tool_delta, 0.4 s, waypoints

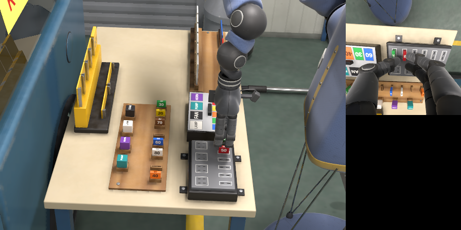R 167 974 1230, -1 100 0, -4 0 -100, 12, tips 0 -19 175, 15 15 178, -15 15 178. Camera 1067, 2 59 81, 100 -3 0

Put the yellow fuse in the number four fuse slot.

R399395491500500500502t500501501i500503500m500503500
